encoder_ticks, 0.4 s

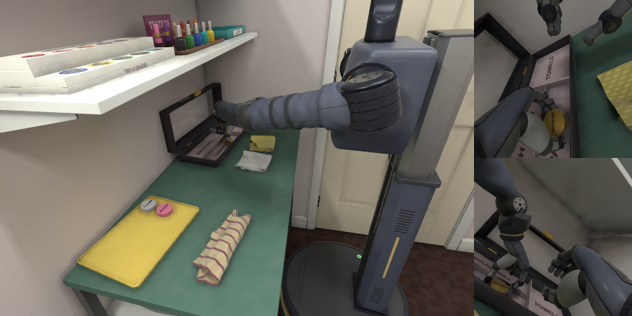R joints -11 61 -22 130 -42 -44 92, 503 -286 596, 76 1 -65, 65 1 76, 28, tips 15 25 124, 21 68 125, 4 68 125, -12 68 122, -27 71 109. L joints 72 -17 -91 33 88 -42 -18, 598 -216 482, -1 0 -100, -44 90 0, 46, tips 15 -16 124, 24 -76 125, 6 -77 125, -10 -42 56, -22 -41 51. Torso joints 684. Base. Camera 141 797 1021, 33 -80 -50, -94 -35 -6
1926,2741,1801,3528,1565,1550,3097,28,15,25,124,21,68,125,4,68,125,-12,68,122,-27,71,109,2864,1855,1012,2427,3044,1568,1849,46,15,-16,124,24,-76,125,6,-77,125,-10,-42,56,-22,-41,51,684,0,0,2048

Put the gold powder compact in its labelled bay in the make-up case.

1926,2741,1801,3528,1565,1550,3097,28,15,26,124,21,68,125,4,68,125,-12,68,122,-28,71,109,2860,1851,1014,2417,3045,1570,1840,31,16,-29,122,23,-70,124,6,-70,123,-10,-42,56,-21,-41,52,684,0,0,2048
